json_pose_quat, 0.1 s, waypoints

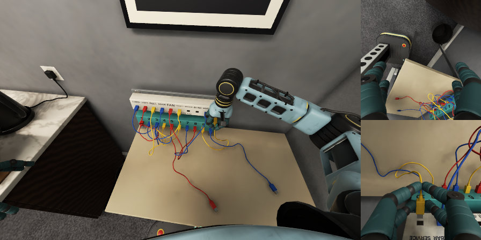R 458 -224 977, 3 -2 -100, 28 96 -1, 0, tips 19 -5 130, 19 8 131, -19 13 131, -19 -15 131. L 303 439 1021, 5 -26 -96, 99 16 1, 112, tips 19 66 131, 19 -66 131, -19 -66 131, -19 66 131. Base. Camera 128 -12 1446, 63 -11 -77, -17 -99 0
{"right": {"position": [0.458, -0.224, 0.977], "rotation": [0.018, 0.141, 0.990, -0.006], "gripper": 0.000, "thumb": [0.019, -0.005, 0.130], "index": [0.019, 0.008, 0.131], "middle": [-0.019, 0.013, 0.131], "ring": [-0.019, -0.015, 0.131]}, "left": {"position": [0.303, 0.439, 1.021], "rotation": [0.104, 0.641, 0.756, -0.085], "gripper": 0.112, "thumb": [0.019, 0.066, 0.131], "index": [0.019, -0.066, 0.131], "middle": [-0.019, -0.066, 0.131], "ring": [-0.019, 0.066, 0.131]}, "base": [0.000, 0.000, 0.000]}

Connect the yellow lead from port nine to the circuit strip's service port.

{"right": {"position": [0.470, -0.229, 0.979], "rotation": [0.009, 0.128, 0.992, -0.001], "thumb": [0.019, -0.003, 0.130], "index": [0.019, 0.004, 0.129], "middle": [-0.019, 0.007, 0.129], "ring": [-0.019, -0.010, 0.130]}}
